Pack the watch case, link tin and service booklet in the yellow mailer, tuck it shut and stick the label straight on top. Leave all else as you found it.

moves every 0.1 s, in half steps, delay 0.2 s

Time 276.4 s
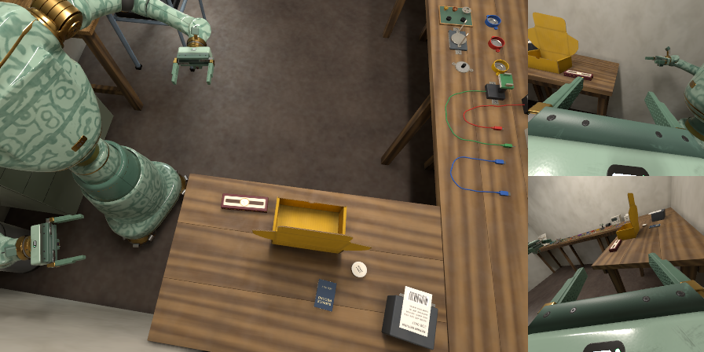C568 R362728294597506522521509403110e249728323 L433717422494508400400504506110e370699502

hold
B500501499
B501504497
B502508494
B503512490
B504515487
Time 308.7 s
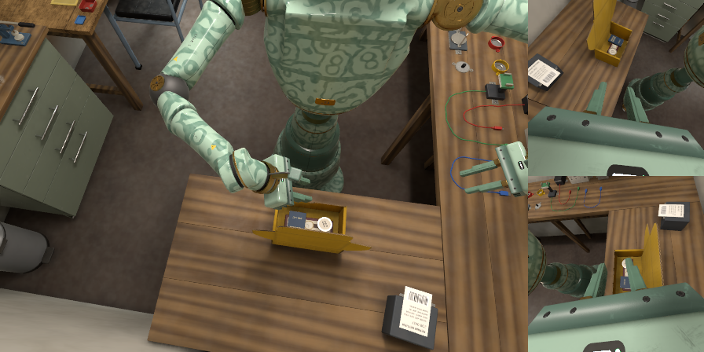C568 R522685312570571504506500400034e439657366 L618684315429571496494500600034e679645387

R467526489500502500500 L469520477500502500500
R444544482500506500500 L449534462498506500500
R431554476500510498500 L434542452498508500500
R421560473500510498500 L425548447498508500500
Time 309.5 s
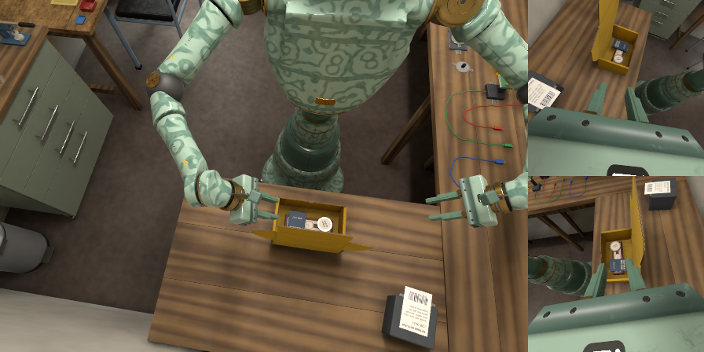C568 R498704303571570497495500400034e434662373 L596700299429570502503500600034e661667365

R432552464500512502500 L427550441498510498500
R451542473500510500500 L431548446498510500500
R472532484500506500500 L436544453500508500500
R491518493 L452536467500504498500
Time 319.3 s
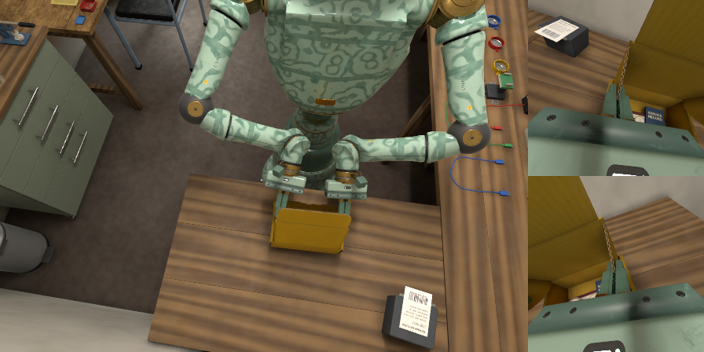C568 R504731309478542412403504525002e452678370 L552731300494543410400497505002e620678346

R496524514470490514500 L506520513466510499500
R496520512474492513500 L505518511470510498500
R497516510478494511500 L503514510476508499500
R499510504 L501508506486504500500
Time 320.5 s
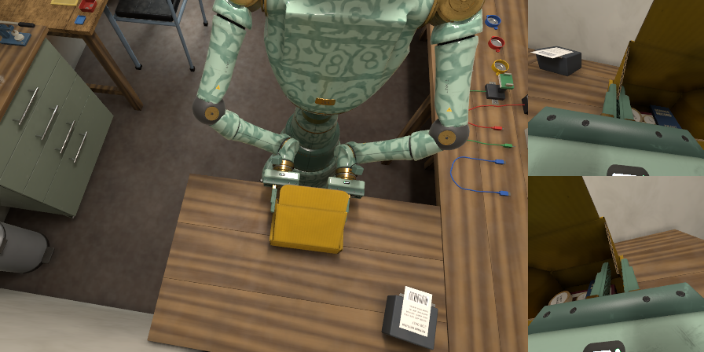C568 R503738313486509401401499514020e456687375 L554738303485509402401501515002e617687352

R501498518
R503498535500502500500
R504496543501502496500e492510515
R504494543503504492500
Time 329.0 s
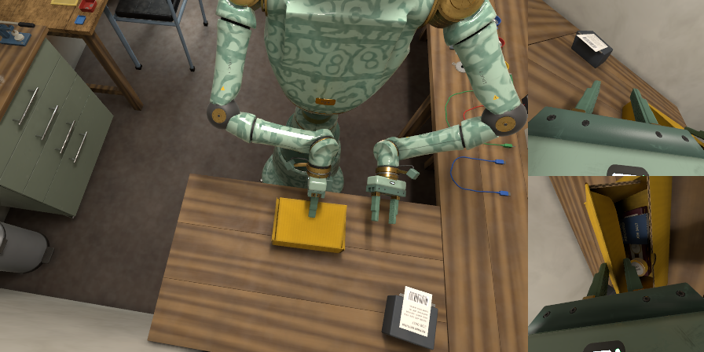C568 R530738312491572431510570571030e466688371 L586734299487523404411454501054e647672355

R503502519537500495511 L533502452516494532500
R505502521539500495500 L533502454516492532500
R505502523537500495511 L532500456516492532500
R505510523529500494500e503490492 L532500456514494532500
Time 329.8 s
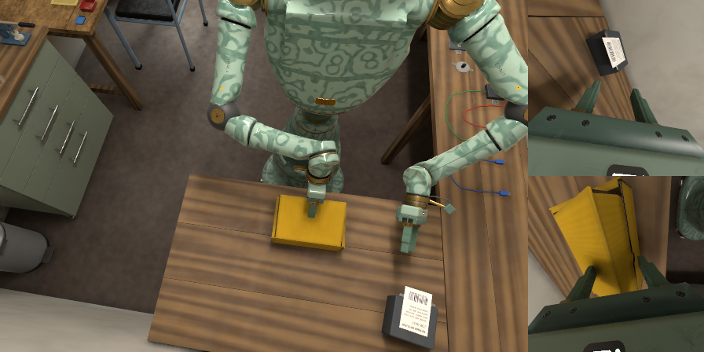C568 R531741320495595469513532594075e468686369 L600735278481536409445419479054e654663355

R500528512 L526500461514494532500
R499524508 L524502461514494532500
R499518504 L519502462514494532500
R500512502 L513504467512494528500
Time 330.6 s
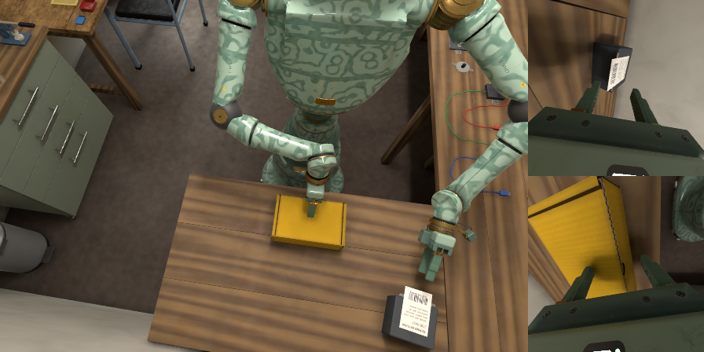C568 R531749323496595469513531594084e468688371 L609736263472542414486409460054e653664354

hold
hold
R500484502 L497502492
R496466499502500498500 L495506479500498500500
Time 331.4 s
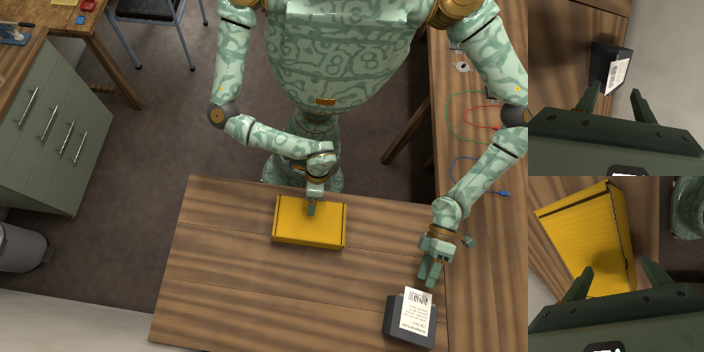C568 R530742322498595470514530595084e465686370 L608737259472542414487409460054e650666353

R450484465512496469460 L491510475
R448486464512494469461 L495506481500500500460
R448486464512496469500 L497504492500498500460
R452486467512496471500 L500498498500498500460
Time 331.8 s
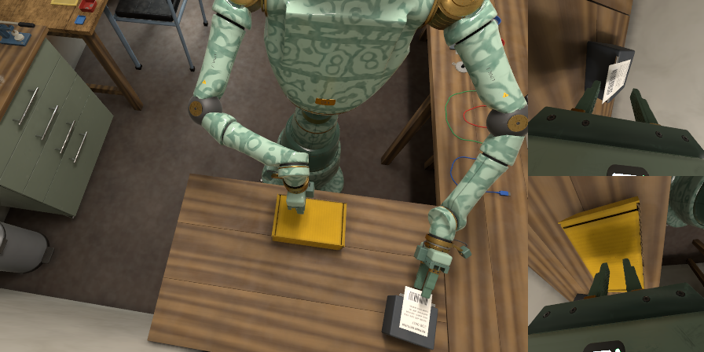C568 R520736316518596480516518597010e453682371 L606740253472542414487409460054e642669349

R461490474509496477500 L498482498
R472492482506498485500 L499464494
R487496492503500492500 L497450490502500498466
R496498499 L498440486506500497500
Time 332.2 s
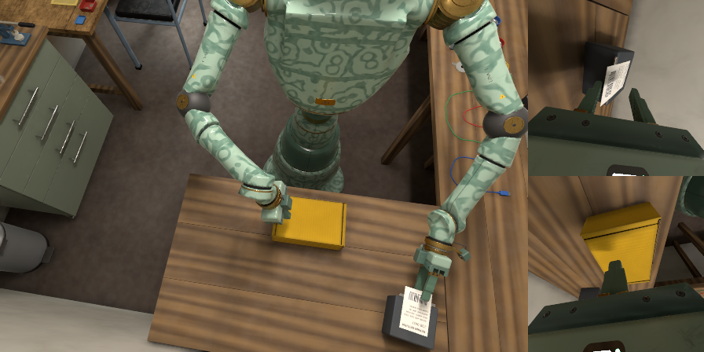C568 R510733308540591490515504599000e447679373 L605738251473543414488409459019e642667348

L493436479511502495500
L487440478515500494500
L469454502513498496500
L451470530510496497500
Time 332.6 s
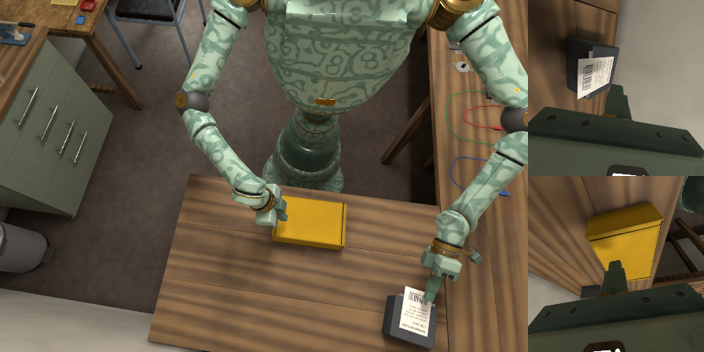C568 R509733308541591491515503599000e447679373 L604727248473547416486412456000e644657345

L443488548506496499500e493470491
L438496556502496498500e504504503
L435502560502496498500e500514502
L433502559502496500500e490510497
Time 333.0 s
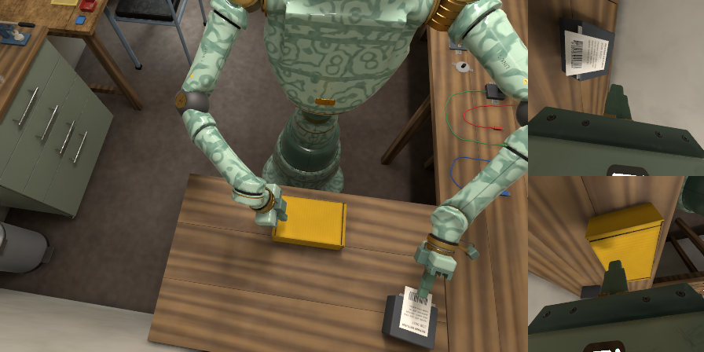C568 R509733308541591491515503599000e447679373 L593720254476553419485415449000e642645340

L433500559502496500500e481510491
L433502561502496500500e477512491
L435502560500496500500e475514490
L435500558500496500500e469520490
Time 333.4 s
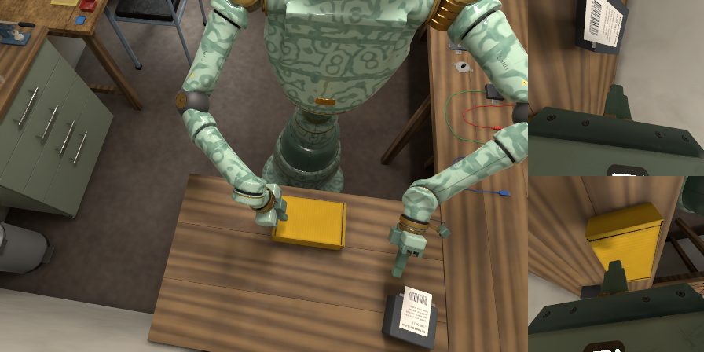C568 R509733308541591491515503599000e447679373 L578721266479555419486416447000e639647339

L435502558502496500500e465520489
R500498500 L433500559502496500500e459522488
L433500559500496500500e455526490
L435500560500496500500e451528491
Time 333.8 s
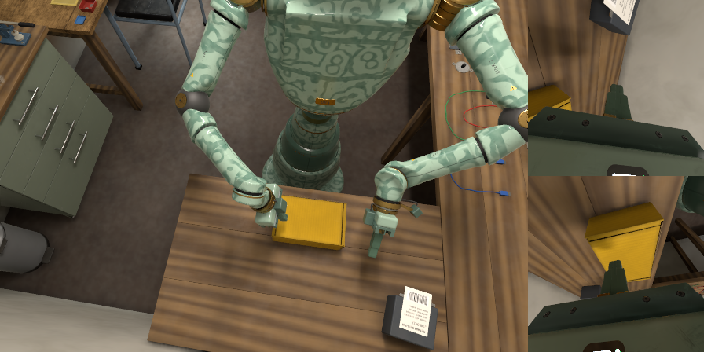C568 R509733308541591491515503599000e447679373 L564721279482556419488417446000e631651337

L435502558500496500500
L435502558500496500500
L435500560502494498500
L435500560e437532501
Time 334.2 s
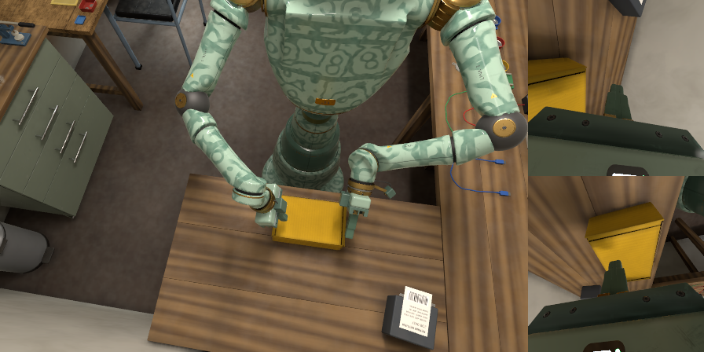C568 R509733308541591491515503599000e447679373 L550722292484556419490417445000e620658336

L435500558500496500500e435532505
L438500554500496500500e438534509
L451500544e450530511
L467500532500498500500e466520509
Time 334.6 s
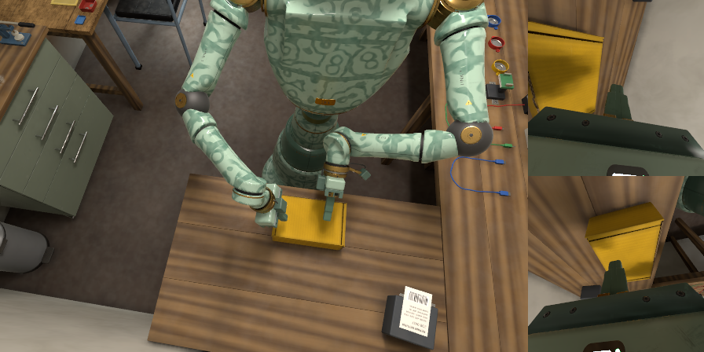C568 R509733308541591491515503599000e447679373 L535722305488557419491418444000e607666337

L484500516
hold
hold
hold
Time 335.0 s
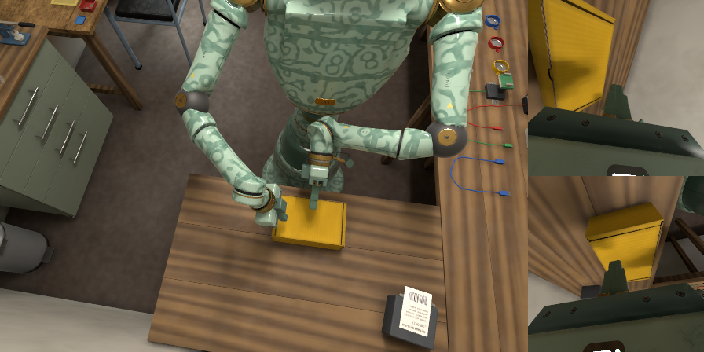C568 R509733308541591491515503599000e447679373 L529722310489557419492418443000e602668338

L517502492
L535504483498502500500
L557508470496504501500
L572510460496506501540
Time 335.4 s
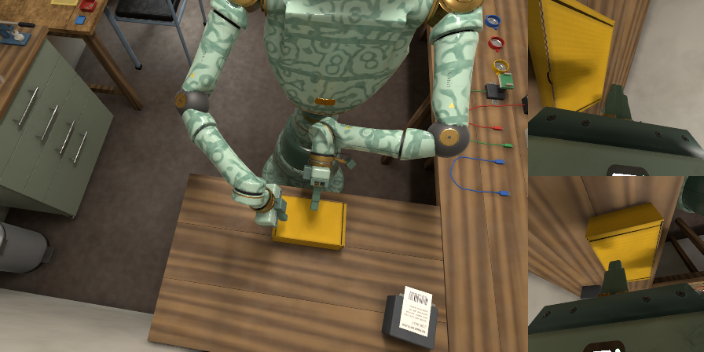C568 R509733308541591491515503599000e447679373 L533723308488557419491418444000e605667338

L583512455496506499540e574466494
L585512453496504499540e571462498
L586514451496504501524e570466504
L586514449496506501500e567470509
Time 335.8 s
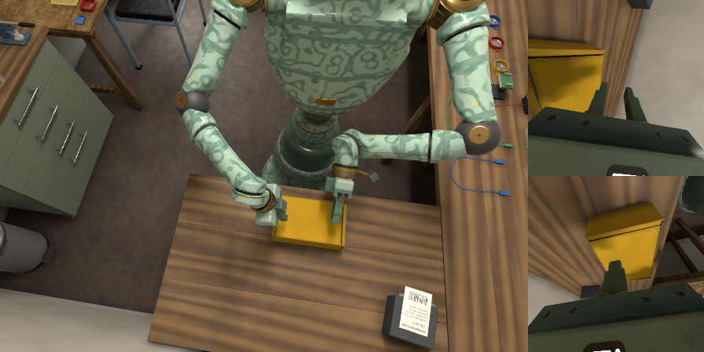C568 R509733308541591491515503599000e447679373 L550725298485554417490416447040e621661337

L586516449496506501500e563474513
L584514449494504501500e564488521
L584514451494504501500e563498527
L586514451496506501500e557496528
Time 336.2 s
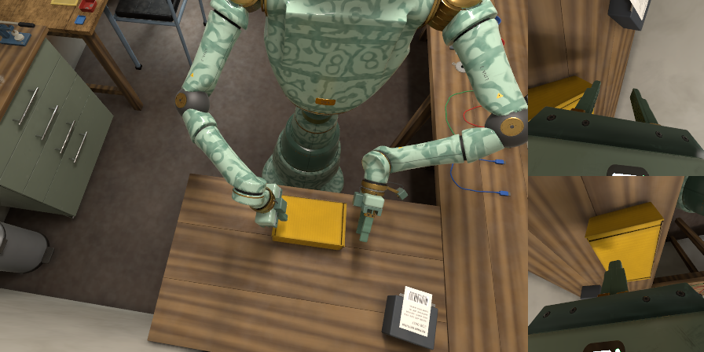C568 R509733308541591491515503599000e447679373 L568729287481550416488414451054e635656340

L586514451496506501500e554500532
L588514452496504501500
L587512454494504501500
L585510453494506501500
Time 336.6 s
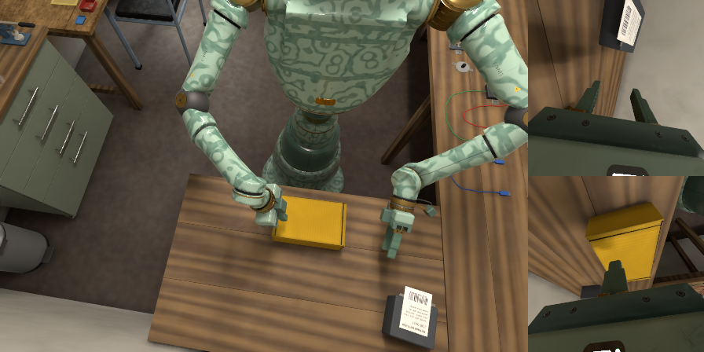C568 R509733308541591491515503599000e447679373 L587732276477547415487412455054e646656346

L581510457495506503500
L572508460495504503500
L551508469e505508507
L528506476498502502500e496506499
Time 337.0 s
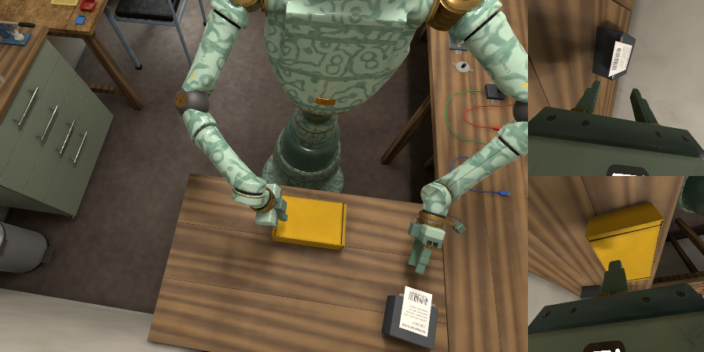C568 R509733308541591491515503599000e447679373 L605734267473543414487410458054e652658351

L510502485
L503500496
hold
hold
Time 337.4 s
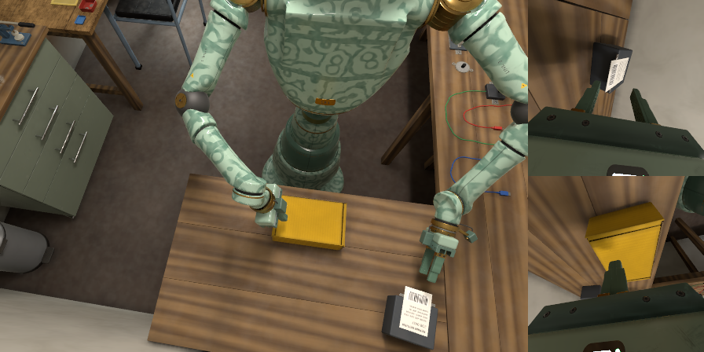C568 R509733307541591491515503599000e447679373 L609735263472543414487409459054e652659351

hold
hold
L498498500
hold
L498498500
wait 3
L495504491
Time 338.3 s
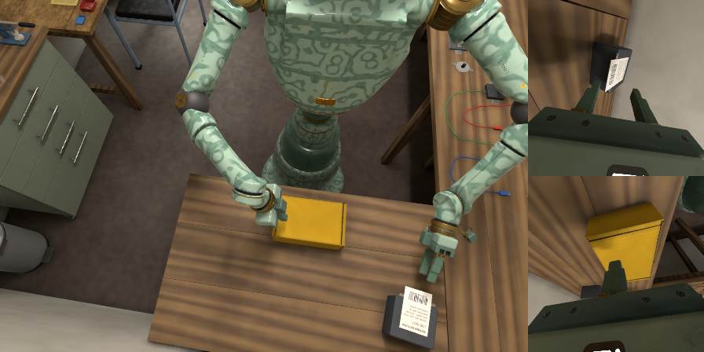C568 R509733308541591491515503599000e447679373 L609735263472542414487409459054e651659351

L493512479
L490516470
L488516468
L489516466
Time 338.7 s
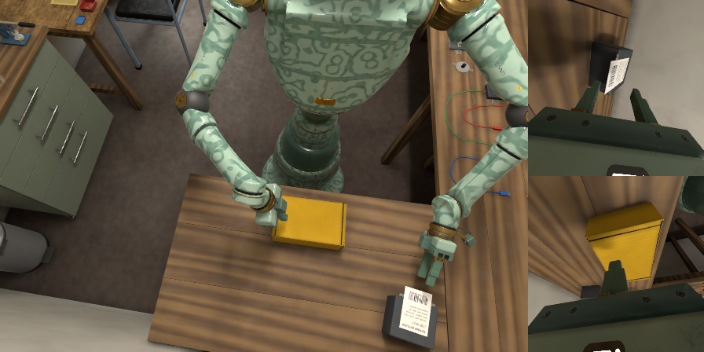C568 R509733308541591491515503599000e447679373 L607737259472542414488409459054e647661349

L490516468
L491512475
L493508481
L497504490
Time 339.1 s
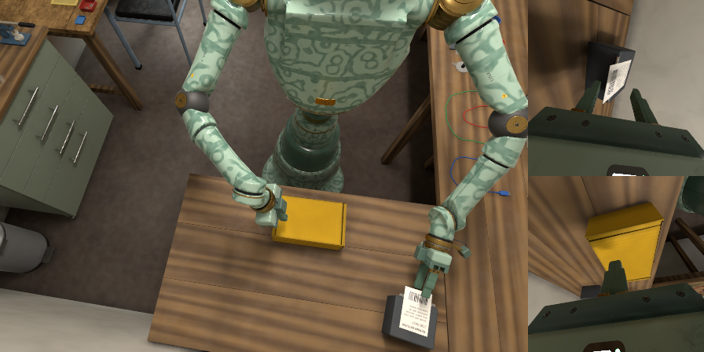C568 R509733308541591491515503599000e447679373 L605740253472543414487409459054e642665347

L499500496
hold
L500500502500500500460
L502500502498500500460
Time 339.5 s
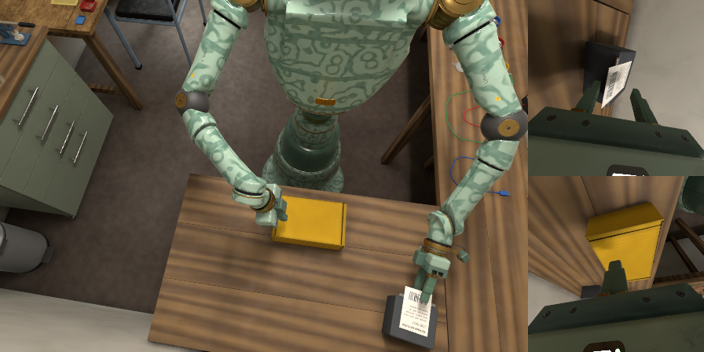C568 R509733308541591491515503599000e447679373 L605741250472543414488410459054e638667346

L502498500498500500460
hold
L500498500
hold
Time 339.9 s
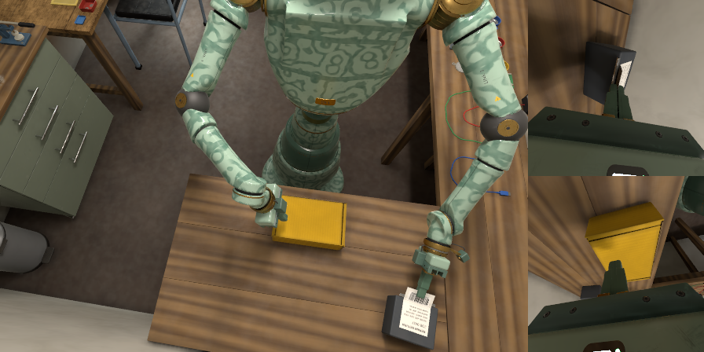C568 R509733308541591491515503599000e447679373 L605742251472542414488409460000e638668346

L500496500
L498480498500500498500
L499462494e512464490
L498448488502500498500
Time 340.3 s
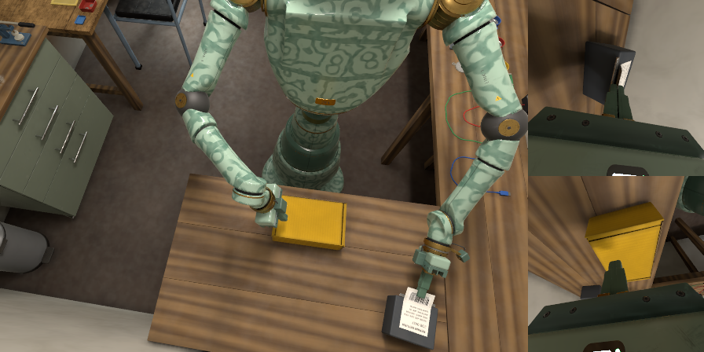C568 R509733307541591491515503599000e447679373 L605740251473542414487409460000e639666346

L494442483506500497500
L493438479513500496500
L487438480515500496500
L469450502513498496500
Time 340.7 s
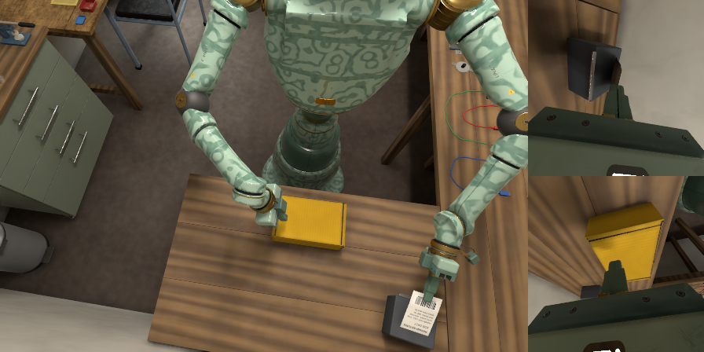C568 R509733308541591491515503599000e447679373 L604730248473546415486411456000e641658343

L452468528508498497500e490444484
L443486547506496497500e501476496
L437498558504496499500e506502503
L435500562502496500500e509516507
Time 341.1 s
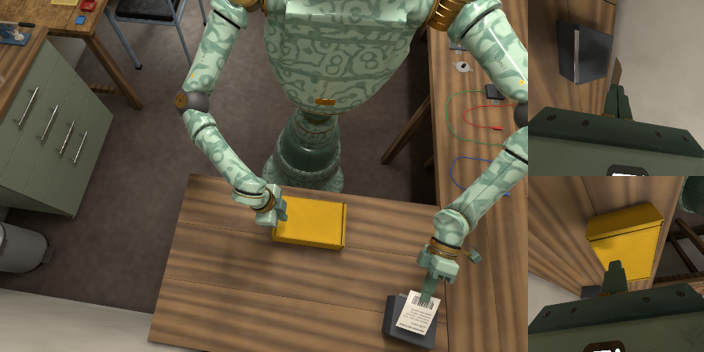C568 R509733308541591491515503599000e447679373 L596720250475553419485415449000e639643339

L435502562502496500500
L435500560500496500500
L433502559500496500500
L435502560502496500500
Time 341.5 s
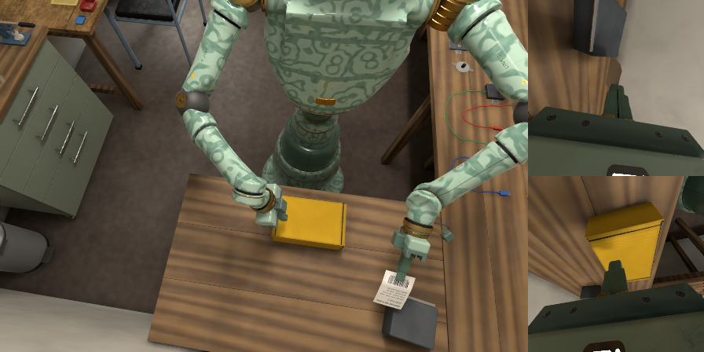C568 R509733308541591491515503599000e447679373 L580721264478555419486416447000e639645339

L435500560502496500500
L435500562500496500500e465518489
L435502560500496500500e457518488
L433502559500496500500
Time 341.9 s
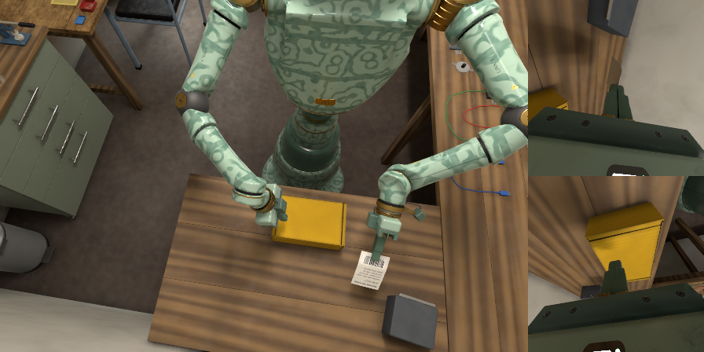C568 R509733308541591491515503599000e447679373 L566721277481555419488417446000e633649337

L435500560502496500500
L437502560502496498500
L435500560500496498500e442530494
L433500559500496500500e440532498
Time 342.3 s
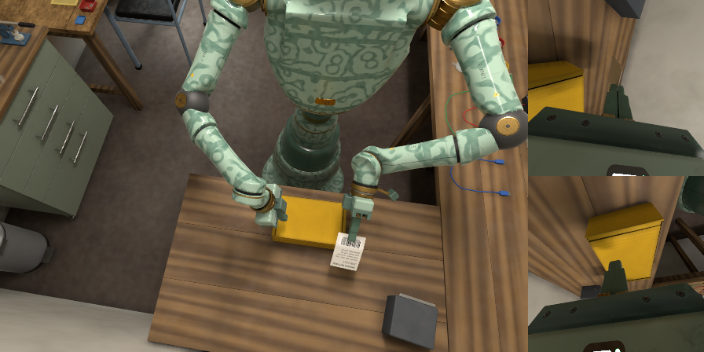C568 R509733308541591491515503599000e447679373 L553721288483556419489417445000e625653336

L435500560500496500500e439534502
L435500560502496500500e439536506
L440500556502496500500e440536510
L451500544e450528511
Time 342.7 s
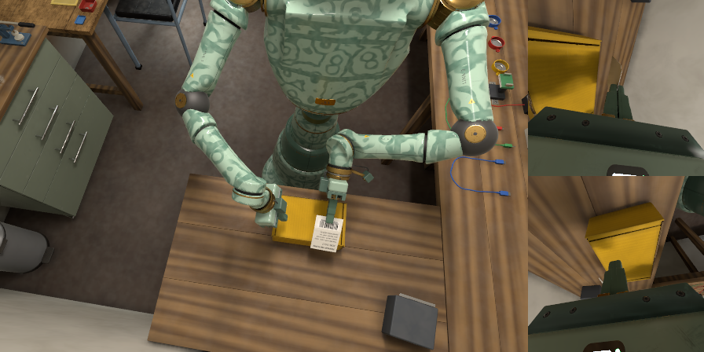C568 R509733308541591491515503599000e447679373 L537722303487557419491418443000e609662336

L467500532500498500500e464520509
L483500518
hold
hold
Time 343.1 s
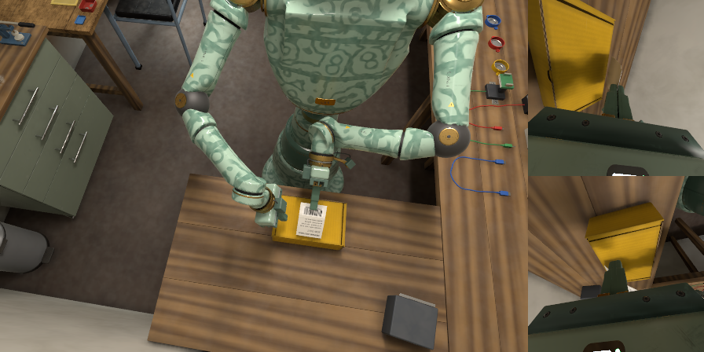C568 R509733308541591491515503599000e447679373 L529722310488558419492418443000e601667337

hold
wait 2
L502500500
hold
L502500500
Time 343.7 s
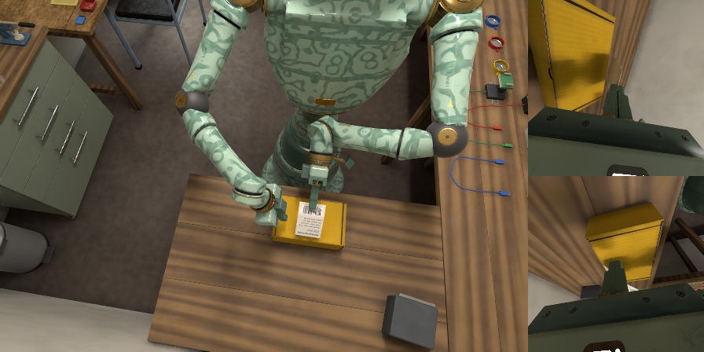C568 R509733308541591491515503599000e447679373 L529722310488558419492418443000e602667337

hold
hold
L502508502
L503514505500498500500
L503516506
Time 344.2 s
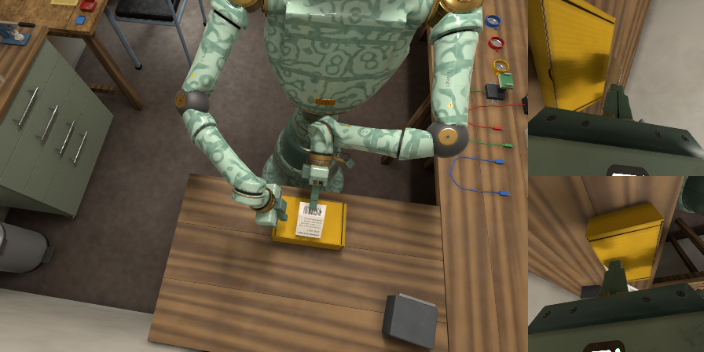C568 R509733308541591491515503599000e447679373 L529722310488558419492418443000e602667337

L503514505
L501514504
L501516504
L501518510
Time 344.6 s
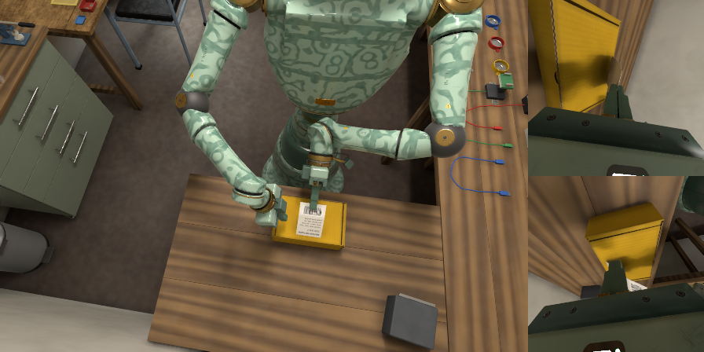C568 R509733308541591491515503599000e447679373 L530726311489558419492418443000e601669339

L502520516
L503522521
R502500500 L503526521
R516506502 L502530516e491514509
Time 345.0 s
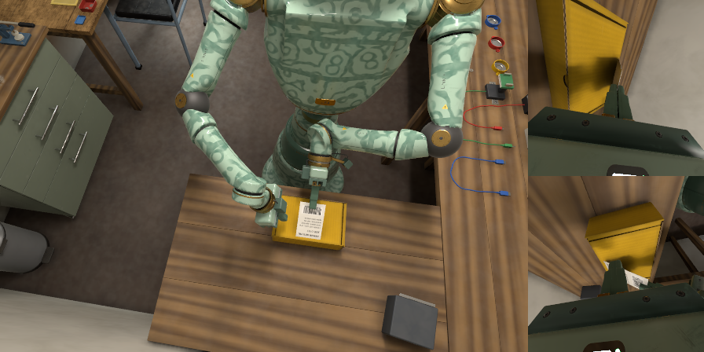C568 R509733308541591491515503599000e447679373 L530730313489558419492418443000e601673340

R534512503 L502532514e491512509
R554522506 L503530510e493514509
R566528505 L503526508e495512509
R556534506 L501520504e495508505
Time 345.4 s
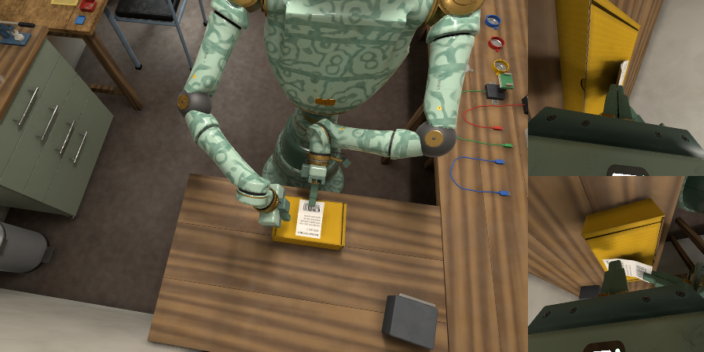C568 R514735308541591491515503599000e451681372 L531737317489558419492418443000e599676342

R534538505 L500514502
R515536506
R505528505
R502516502
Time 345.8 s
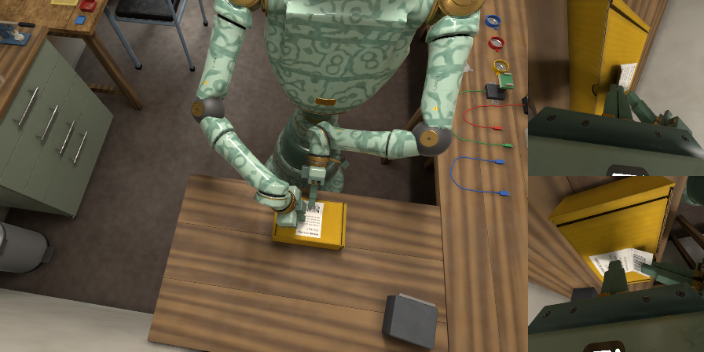C568 R524743309541591491515503599000e458685372 L531741317489558419492418443000e599677343

R500502500
R502488500
R508474501 L500498500500500500514
R522478499 L500496500
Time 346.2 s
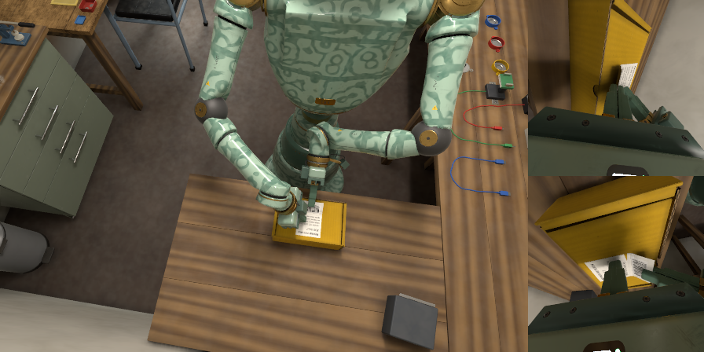C568 R524745309541591491515503599000e458685372 L531741317489558419492418443000e599677343

R537496497 L500492500
R531516496 L503484510
R512526498 L507478523
R502520502 L518470533
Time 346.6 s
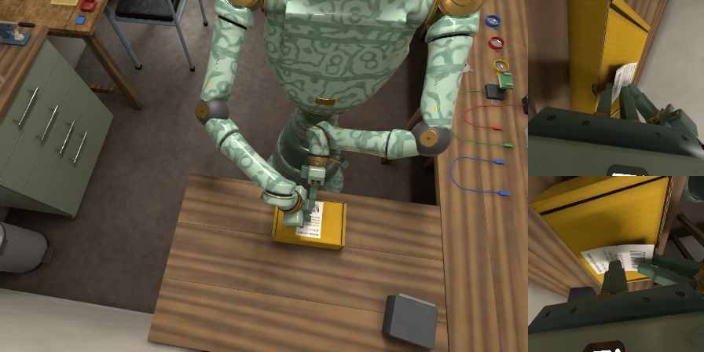C568 R530742309541591491515503599000e462685370 L531740317489558419492418443014e599677343

R496508501 L533464535
R502488500 L563464523e561492496
R508474501 L590468505500498500540e582476491
R525478497 L600468494500498500540e592464491
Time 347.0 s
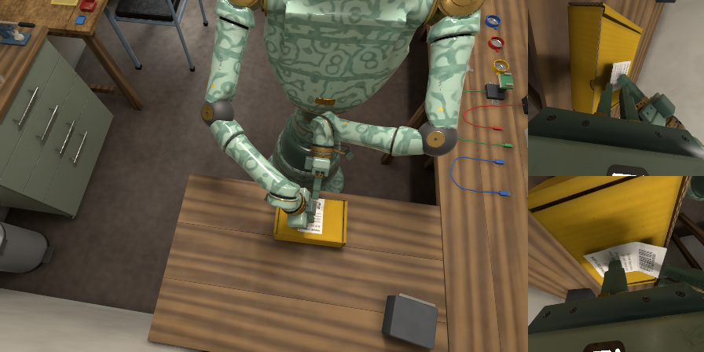C568 R530745309541591491515503599000e463685370 L535734323489558419492418443014e604678344

R537498497 L601468488498500500540e596456495
R529516498 L598466475498500500540e593442497
R512526500 L594464463500498500536e589430500
R502518500 L583464457e582428505
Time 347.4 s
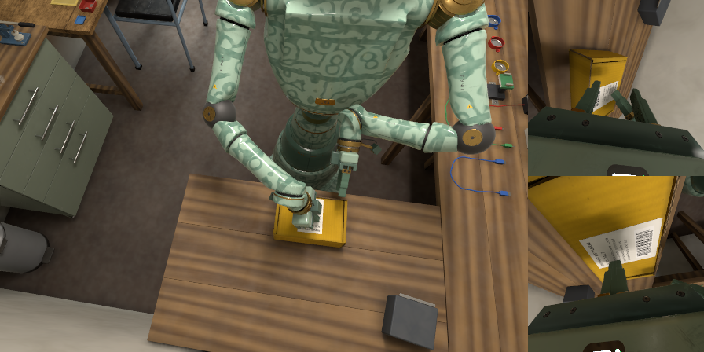C568 R536742308541591491515503599000e467685368 L557727322488557419492418443079e629667342

R500502500 L573468458e571434512
R500484502 L555476467
R500466502500500500540 L538484477e540476516
R498468502500500500540 L518492488e523494511
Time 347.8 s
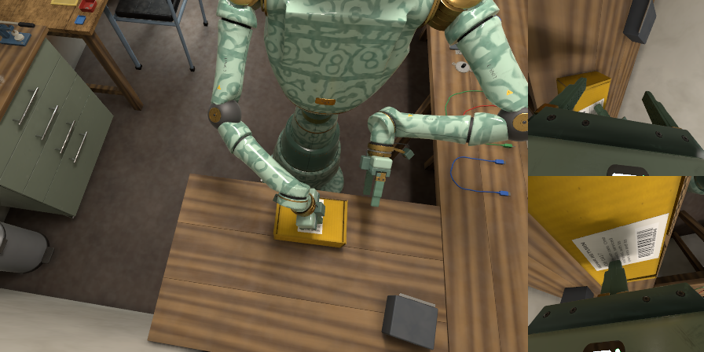C568 R537745308541591490515504599000e468685368 L573720315489558419492418443100e641655343

R498484502500500500540
R500494500500500500535
hold
hold
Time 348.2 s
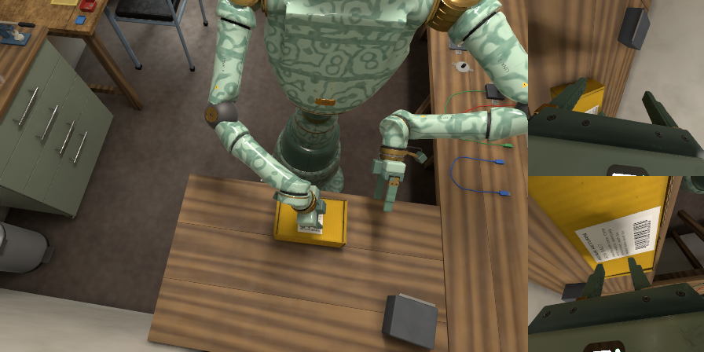C568 R536739308541591490515504599056e466684367 L578718311489558419492418443100e647652345

L500498502
hold
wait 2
R505512507500498500500
R509526511
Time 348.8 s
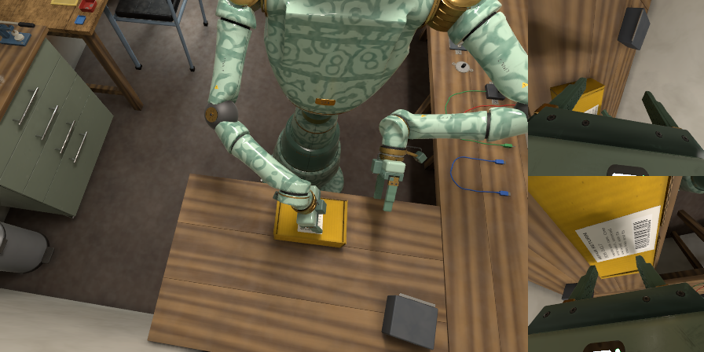C568 R537739308541591490515504599068e466684367 L578718311489558419492418443100e647652345

R505530509
R501526504
R500516502
R500506502 L500500500
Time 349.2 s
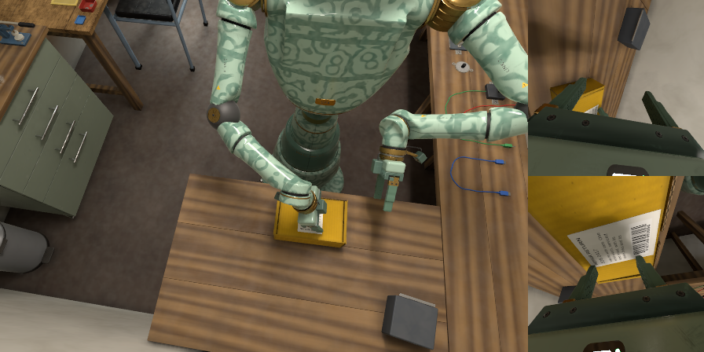C568 R538744310541591491514504599068e467686369 L578718311489557419492418443100e647652345

R498490502500500500500
R492474503
R475476503
R463496505
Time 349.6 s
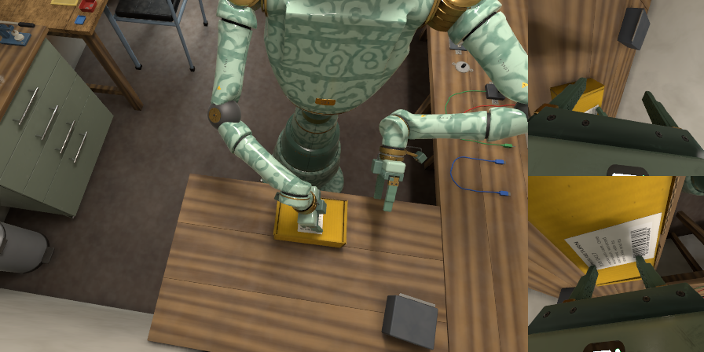C568 R538744310541591492514503599068e467686369 L578718311489558419492418443100e647652345

R471518504
R488530502
R498520502
R500506502
